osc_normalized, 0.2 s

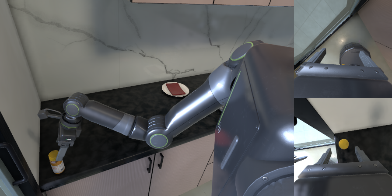R 643 -17 952, 32 27 -91, 66 -76 0, 77. L 425 235 754, 0 0 -100, 0 -100 0, 110. Camera 227 294 1512, 24 -78 -57, -94 -34 8

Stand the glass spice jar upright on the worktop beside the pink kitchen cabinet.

[0.000, 0.000, 0.000, 0.000, 0.000, 0.000, -0.40, 0.000, 0.000, 0.000, 0.000, 0.000, 0.000, -1.00]
